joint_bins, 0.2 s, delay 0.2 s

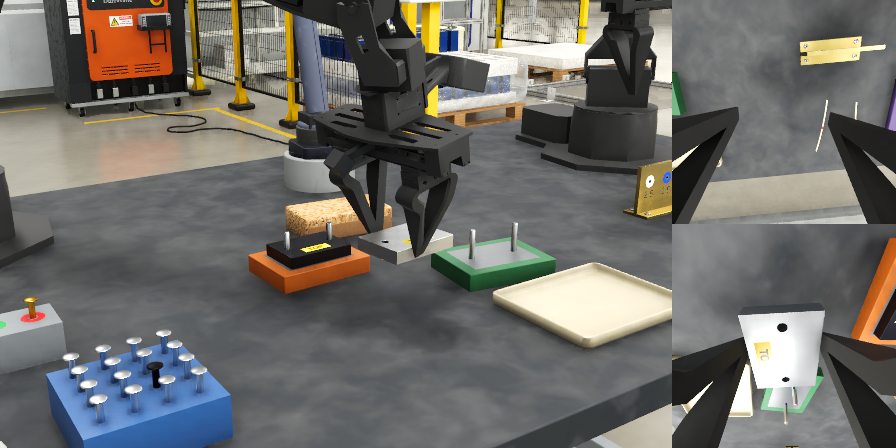R joints 41 34 70 11 73 -69, 426 -99 872, -8 18 -98, -96 -29 2, 50. L joints 37 3 96 -1 83 37, 355 256 972, -1 4 -100, 0 100 4, 66. Camera 1015 -413 1102, -87 38 -31, 40 92 -1

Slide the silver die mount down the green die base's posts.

142 141 106 123 131 165 177 128 128 128 128 128 128 255
